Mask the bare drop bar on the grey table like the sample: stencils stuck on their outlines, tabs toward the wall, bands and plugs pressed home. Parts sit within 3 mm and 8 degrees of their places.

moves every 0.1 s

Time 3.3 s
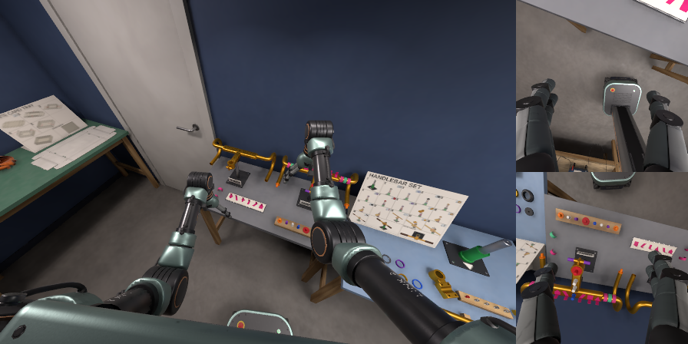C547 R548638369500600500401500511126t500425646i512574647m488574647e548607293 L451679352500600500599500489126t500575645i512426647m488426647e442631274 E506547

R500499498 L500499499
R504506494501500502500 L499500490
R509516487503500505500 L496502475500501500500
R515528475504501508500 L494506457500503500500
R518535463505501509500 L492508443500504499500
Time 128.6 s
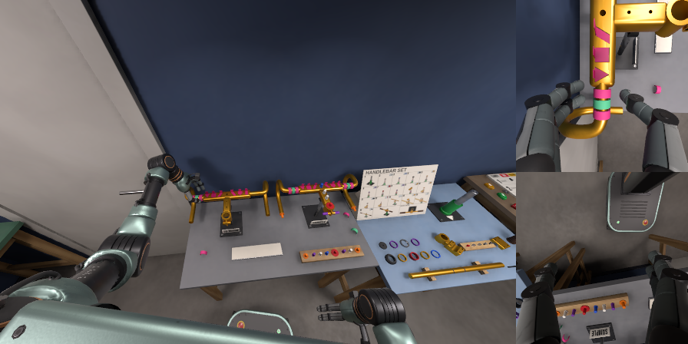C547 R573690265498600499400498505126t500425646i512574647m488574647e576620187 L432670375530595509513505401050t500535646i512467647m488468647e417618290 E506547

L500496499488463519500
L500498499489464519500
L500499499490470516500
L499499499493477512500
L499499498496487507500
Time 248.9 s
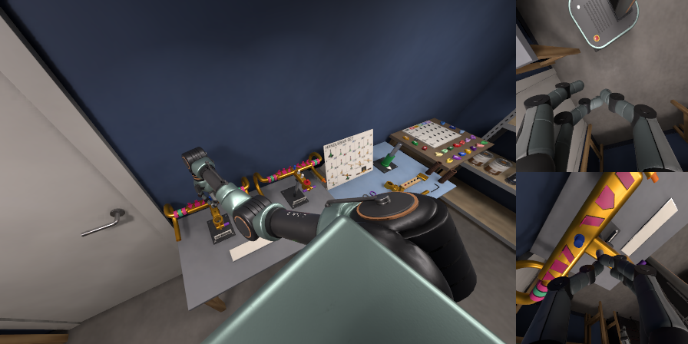C547 R449666361507598484593487464001t500494644i512504643m488519646e500610313 L427690222503600500503500400008t500506644i512467646m488495645e464619154 E462547

R501510498i500499501
R502514498
R502517497t500501500i500501504
R502517498t500502500
Ri500499504
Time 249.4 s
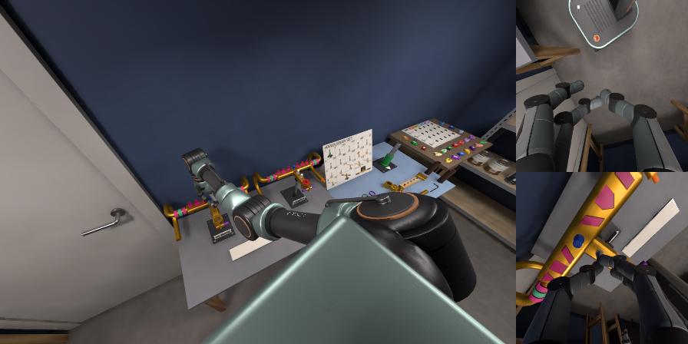C547 R448667362507599486593488464000t500494644i512503643m488519646e499610314 L426691223502600500503500400008t500506644i512467646m488495645e463619156 E462547

Ri500499504
Rt500503499i500498504
R501515498i500499503
R501503499499500500500t500501500i500500501
R504490500500500501500t500499500i500501500m500501500
R517483502501502504500t500498500i500503500m500503500
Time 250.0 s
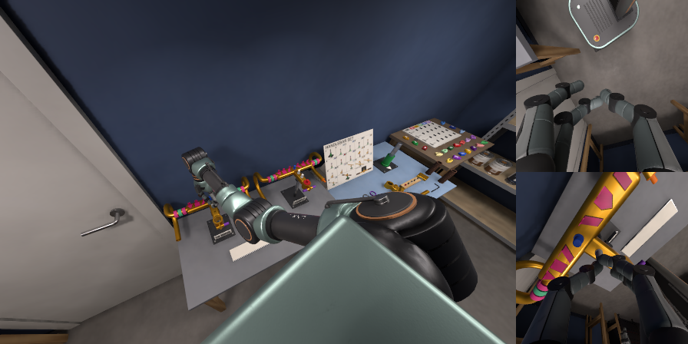C547 R450664360506599486593489464001t500493645i512504644m488520646e501612311 L427690222503600500503500400008t500506644i512467646m488495645e465619154 E462547

R533482503502503508500t500488500i500511501m500508500
R551497499501504509500t500488500i500513502m500506500
R561512497500504509500t500490500i500512502m500501500
R564525496499503507500t500495501i500508502m500497501
R560529495498502505500m500494500
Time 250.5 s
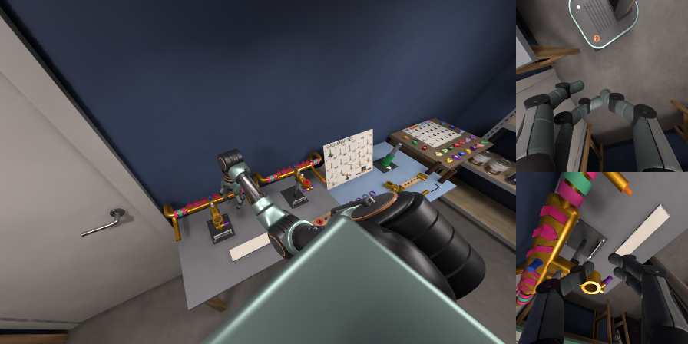C547 R475668360491599488591503458023t500480645i512518646m488523647e524627306 L426690222503600500503500400008t500506644i512467646m488495645e464619154 E462547

R558532494497502503500
R558532493496502503500m500497500
R558532491496502503500i500501500
R558531490497502502500
R557530491497502502500
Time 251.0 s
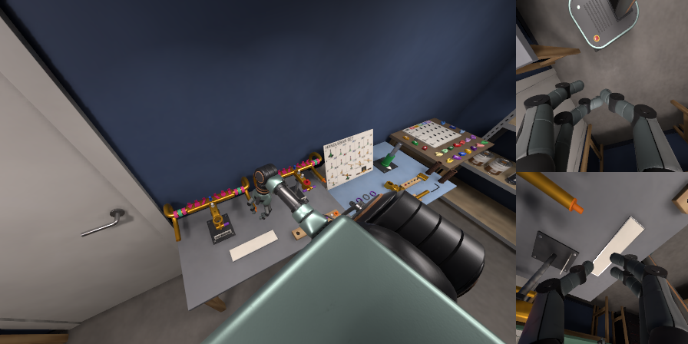C547 R505685356486597482589504455023t500479646i512519646m488520647e557630303 L426690222503600500503500400008t500506644i512467646m488495645e464619154 E462547

R559530492497501501500
R558529493497501501500
R559528494498501501500
R561526495498501501500
R561522497499501500500
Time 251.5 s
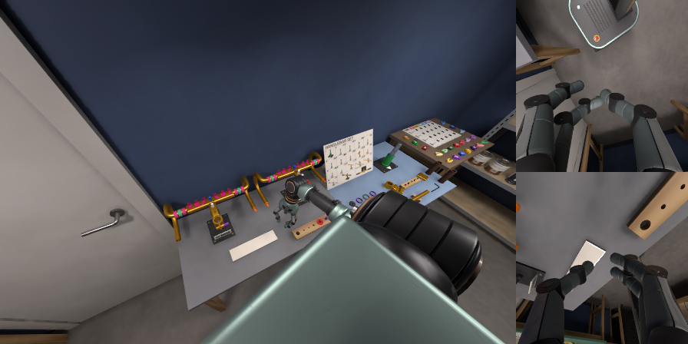C547 R535699353484596478588504453023t500479646i512520646m488520647e583622301 L426690222503600500503500400008t500506644i512467646m488495645e464619154 E462547

R562518501
R562514505502501499500
R563510511503500498500
R561506515504498496500
R561503520506496494500
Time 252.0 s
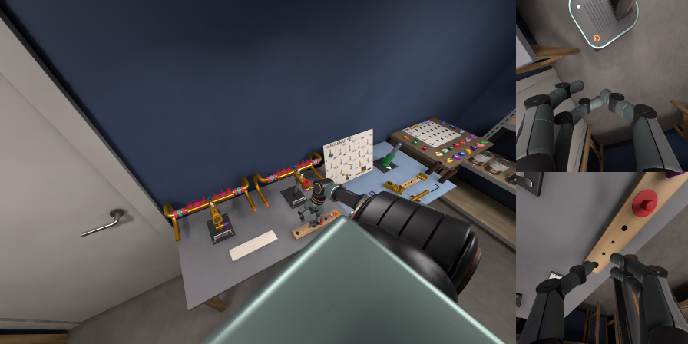C547 R567705358488598482589502454023t500479646i512520646m488520647e597610304 L426690222503600500503500400008t500506644i512467646m488495645e463619154 E462547

R560501522507495492500
R559500523508494491500
R556500523508493491500
R549500521507493492500
R539501517506494494500
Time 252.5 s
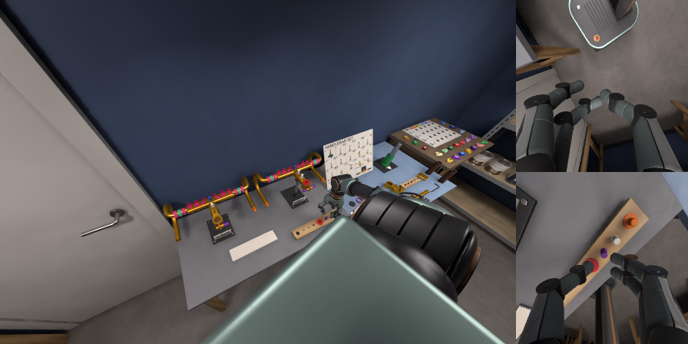C547 R596706370503600494593495464023t500479646i512520646m488520647e601603308 L426690222503600500503500400008t500506644i512467646m488495645e463619154 E462547

R525501510504496495500
R516500505503497496500
R508500502
hold
R499499499
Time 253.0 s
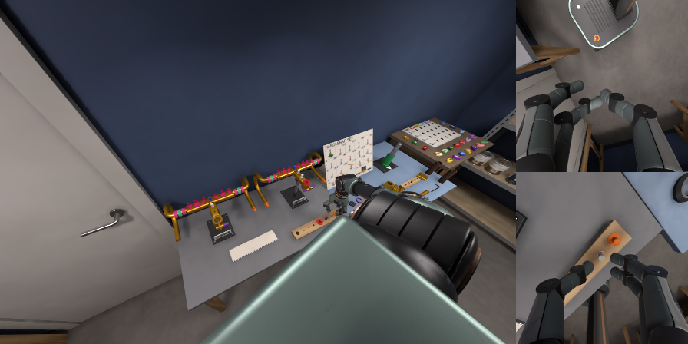C547 R602707373507600497594493467023t500479646i512520646m488520647e601603309 L426690222503600500503500400008t500506644i512467646m488495645e463619154 E462547

hold
R499500499
R499506500
R498512500
R498517500
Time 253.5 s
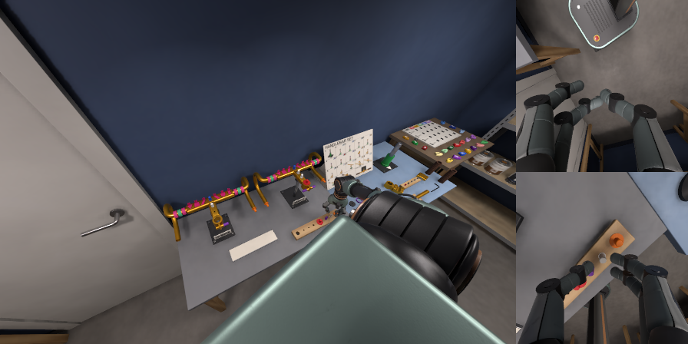C547 R602710373507600497594493467023t500479646i512520646m488520647e598606309 L426690222503600500503500400008t500506644i512467646m488495645e463619154 E462547

R498517500
R498513499
R499508499
hold
hold
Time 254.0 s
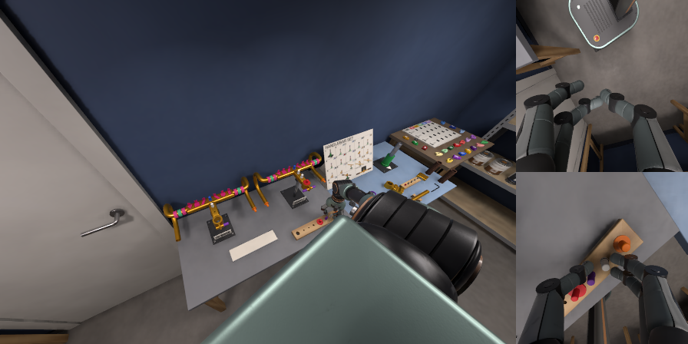C547 R601716373507600497594493467023t500479646i512520646m488520647e593610310 L426690222503600500503500400008t500506644i512467646m488495645e464619154 E462547

R500499499
hold
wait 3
R498498499
hold
hold
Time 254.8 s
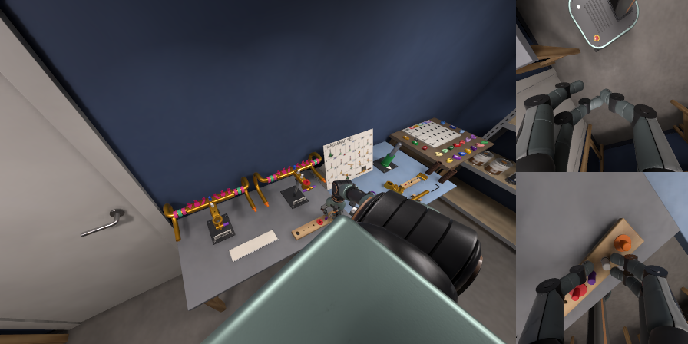C547 R601716373507600498594493467023t500479646i512520646m488520647e593610310 L426690222503600500503500400008t500506644i512467646m488495645e463619154 E462547

hold
Rt500508501i500495501m500494501
hold
Rt500509500i500494501m500493500
Rt500506499i500493499m500494499
hold
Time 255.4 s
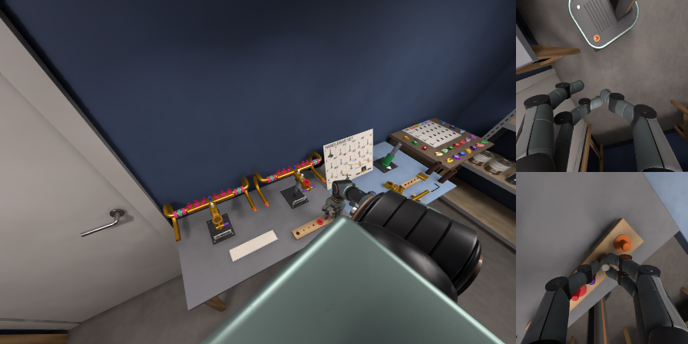C547 R601716373507600497594493467005t500490646i512512647m488512647e593610310 L426690222503600500503500400008t500506644i512467646m488495645e464619154 E462547

hold
hold
Rt500502499
Rt500503499i500497500
Rt500504499i500496500
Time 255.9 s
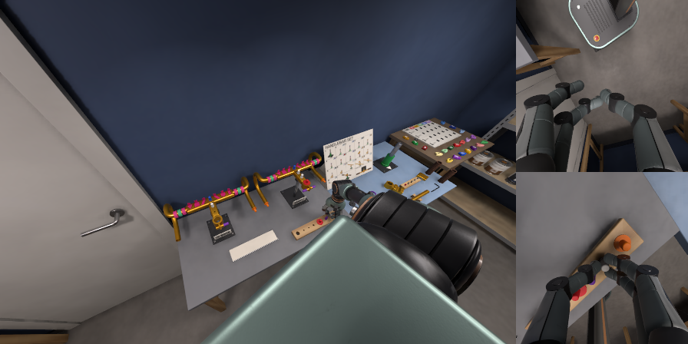C547 R601716373507600498594493467002t500491645i512510647m488511647e593610310 L426690222503600500503500400008t500506644i512467646m488495645e464619154 E462547

Ri500495500m500499500
Rt500503499i500495499m500497500
Ri500495498m500496499
R499494499t500502498i500497497m500495498
R499489499i500499498
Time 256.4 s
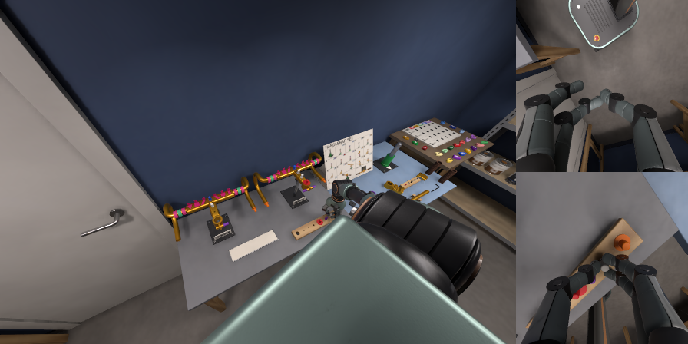C547 R601714373507600498594493467001t500491645i512509646m488509647e593610310 L426690222503600500503500400008t500506644i512467646m488495645e464619154 E462547

R500485499t500502498i500501498
R498483498
R492472492499496499500
R483464483497492498500t500500502i500499502m500502501
R470466470496487498500i500496501m500503501
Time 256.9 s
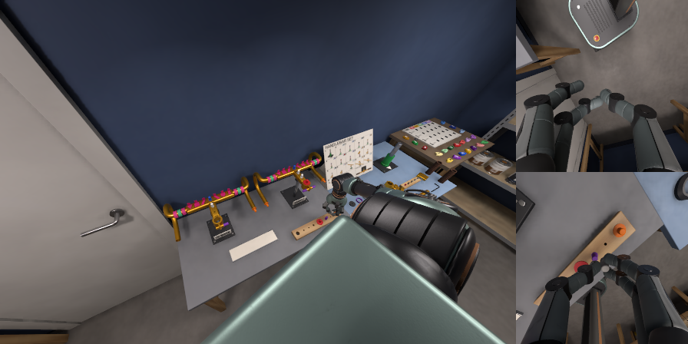C547 R597702369509599496596490474002t500490646i512510647m488510647e604600307 L426690222502600500503500400008t500506644i512467646m488495645e463619154 E462547

R459474460495483498500t500501503i500495501
R453482455495481499500t500501501i500495500
R451487455496480500500t500502499i500496499m500500499
R451491455497481501500t500503496i500498498m500499499
R451493454498481502500
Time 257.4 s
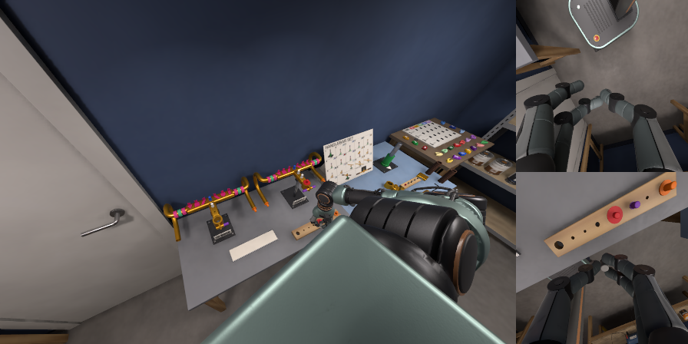C547 R573694346512599494599488508002t500491646i512508647m488511647e612591304 L426690222503600500503500400008t500506644i512467646m488495645e464619154 E462547

R453494455499481503500
R453495454499481504500
R452495453500482505500
R453494454500483505500
R453494453500482505500
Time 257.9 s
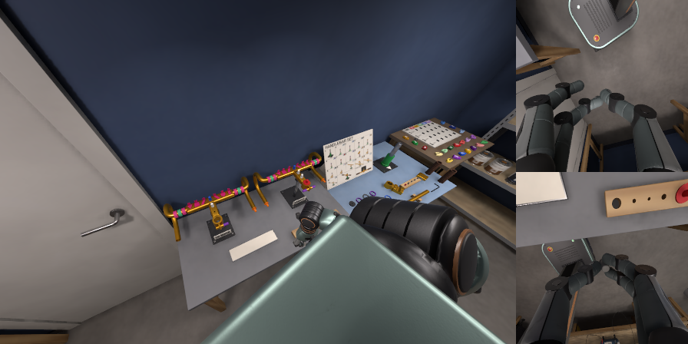C547 R549692323507600497592495539001t500491645i512508646m488511647e607606284 L426690222502600500503500400008t500506644i512467646m488495645e463619155 E462547

R455495456500483506500
R460495461500486506500
R470496469499490504500
R479498479499493503500
R487499488500495502500
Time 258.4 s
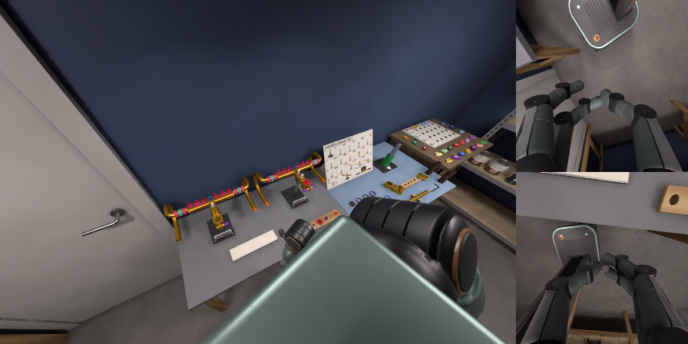C547 R533690308500600497582502557001t500491645i512508646m488511647e590620256 L426690223503600500503500400008t500506644i512467646m488495645e464619155 E462547

R495499494
hold
R500500500
hold
B500502500
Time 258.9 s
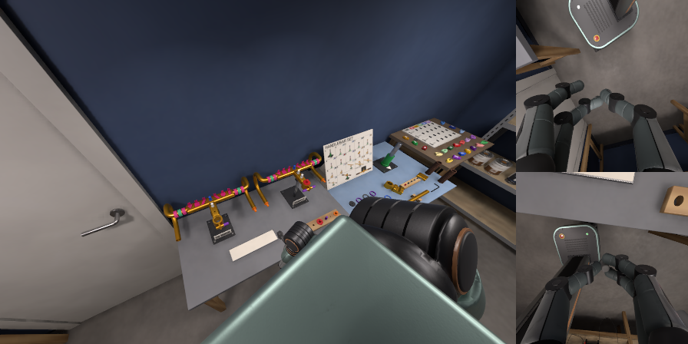C547 R532690306499600498581502558001t500491645i512508646m488511647e588620252 L426690223503600500503500400008t500506644i512467646m488495645e464619155 E462547

B502510500
B505525500
B507539500
B508544500
B507537501
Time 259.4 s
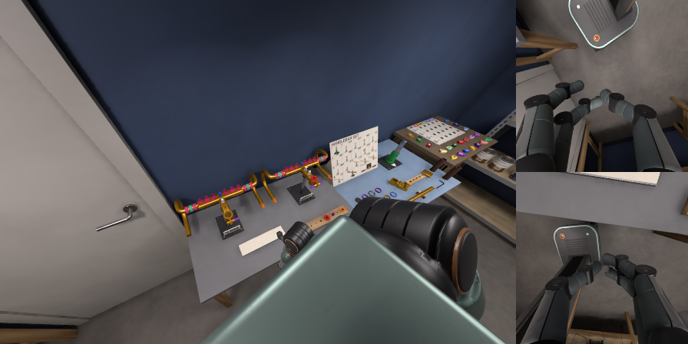C547 R531690306499600498581502558001t500491645i512508646m488511647e589620253 L426691222503600500503500400008t500506644i512467646m488495645e465619155 E462547

B504521501
hold
hold
hold
hold
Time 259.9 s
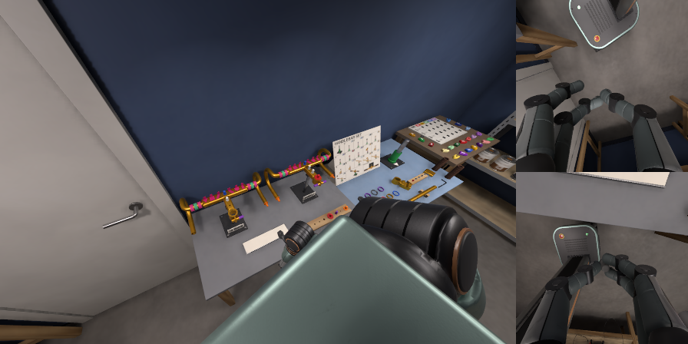C547 R531691306499600497581503558001t500491645i512508646m488511647e586620252 L425690222502600500503500400008t500506644i512467646m488495645e462619154 E462547

hold
R492497496
hold
hold
hold
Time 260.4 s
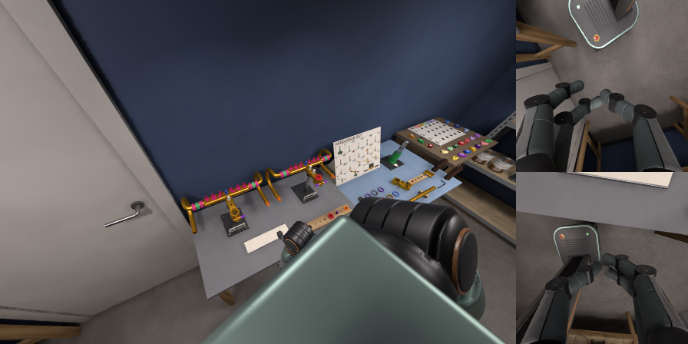C547 R532690306499600498581502558001t500491645i512508646m488511647e588620253 L427691223503600500503500400008t500506644i512467646m488495645e464619155 E462547

hold
R493494509501494500500
R482487517502488499500
R471480528504481499500
R466477534505477499500
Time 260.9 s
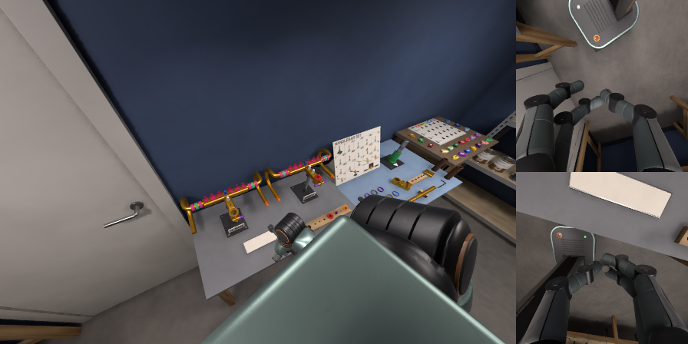C547 R524684315500600501569499573001t500491645i512508646m488511647e580626255 L426690223503600500503500400008t500506644i512467646m488495645e464619155 E462547

R464475539505475499500
R464474540505475499500
R465474539505475499500
R464474538505474499500
R464475538504474498500
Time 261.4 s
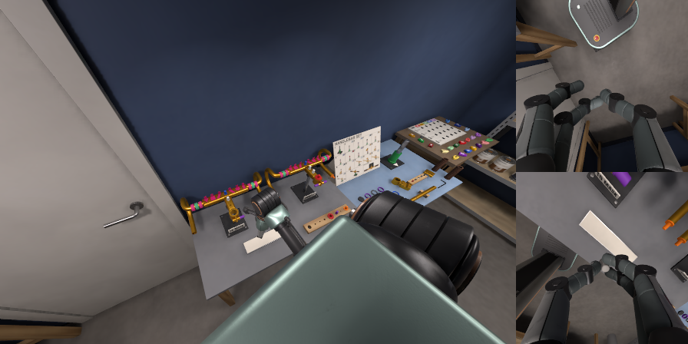C547 R505671335499599510529491595001t500491645i512508646m488511647e555635268 L426690223503600500503500400008t500506644i512467646m488495645e464619155 E462547

R463477538504474498500
R462479538504474498500
R460481538503473498500
R457486536500472498500
R456492534498472498500
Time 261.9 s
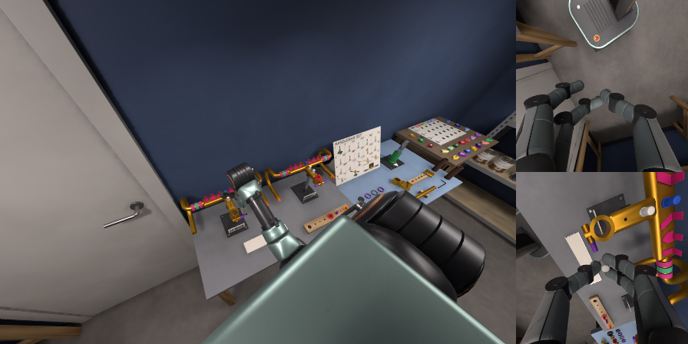C547 R484662354498599512482488598001t500491645i512508646m488511647e532634286 L426690222503600500503500400008t500506644i512467646m488495645e464619155 E462547

R461499527497476498500
R468503520496481499500
R479504512497487500500
R488503507498492501500
R495501502
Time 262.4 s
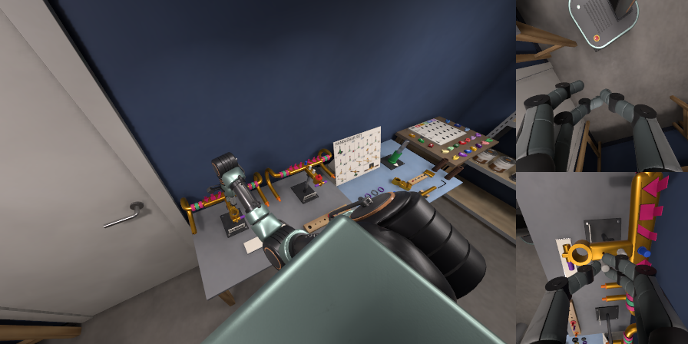C547 R472664362497600506457494590001t500491645i512508646m488511647e521629298 L427690222503600500503500400008t500506644i512467646m488495645e464619154 E462547

hold
hold
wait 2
R502500500
R503500500
hold
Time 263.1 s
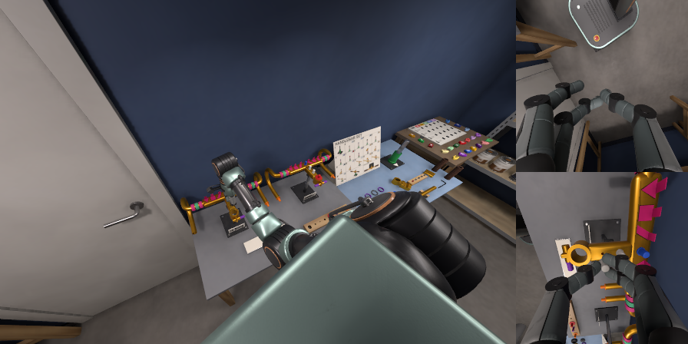C547 R472664363496600506457493590001t500491645i512508646m488511647e521628299 L427690222503600500503500400008t500506644i512467646m488495645e464619154 E462547

hold
hold
R500500499501500499500
R499502499501500497500
R498504499
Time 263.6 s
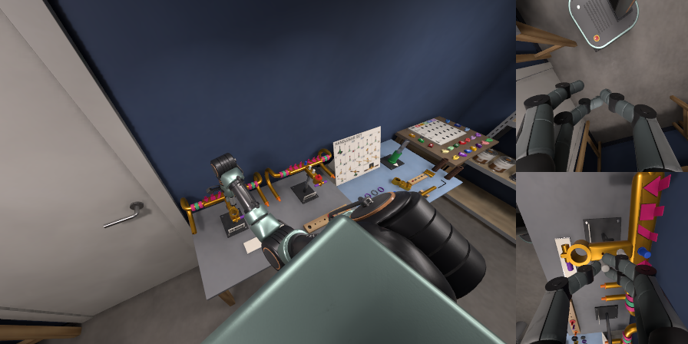C547 R471665362499600507457494590001t500491645i512508646m488511647e519628298 L426690222503600500503500400008t500506644i512467646m488495645e464619154 E462547

R498504499500500498500
R499503499
R500500499500500499500
hold
hold
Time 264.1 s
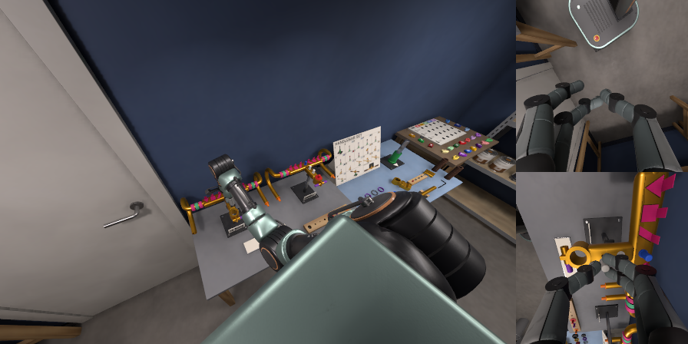C547 R471666362501600507457494590001t500491645i512508646m488511647e518628298 L427690222503600500503500400008t500506644i512467646m488495645e464619154 E462547

R501502499502500499500
R500504499503500499500
R500505499
R501506499
R502507499
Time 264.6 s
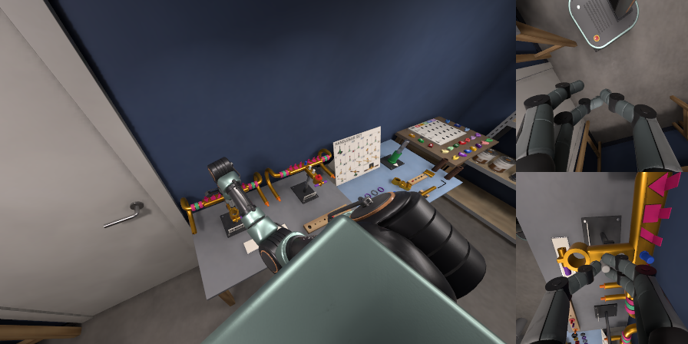C547 R471668362502600509457492590001t500491644i512508646m488511647e518628297 L427690222503600500503500400008t500506644i512467646m488495645e464619155 E462547

R502508499
R501505500t500499502i500503501m500498500
R501503500i500505501m500497500
R502503500t500498503i500507502m500495500
Ri500507502m500495500
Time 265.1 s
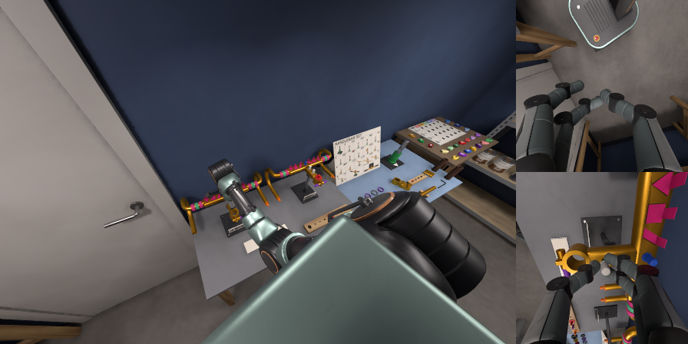C547 R471670363502600509457492590004t500489647i512512647m488509647e518628296 L426691223503600500503500400008t500506644i512467646m488495645e464619155 E462547

Rt500501500i500505502
Rt500504498i500500501m500497499
hold
R501495499
R501492499
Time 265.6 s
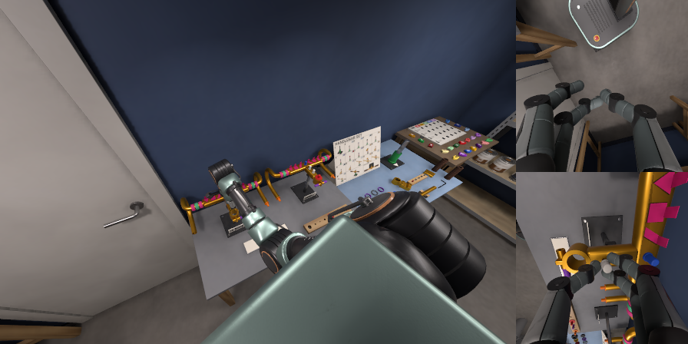C547 R471670362502600509457493590003t500491646i512515649m488506646e518629296 L427690222503600500503500400008t500506644i512467646m488495645e464619154 E462547

R500488500
R500487500
R501489500
R501492499
hold
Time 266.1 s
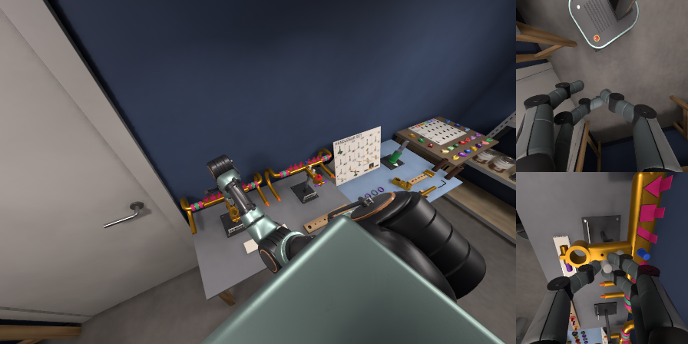C547 R471665362502600509457492590003t500491646i512515649m488506646e517628297 L427690222503600500503500400008t500506644i512467646m488495645e464619154 E462547

hold
R501499499
hold
R501499500499500501500
R501500499493500508500
R501500499487500515500
R503500501483500519500
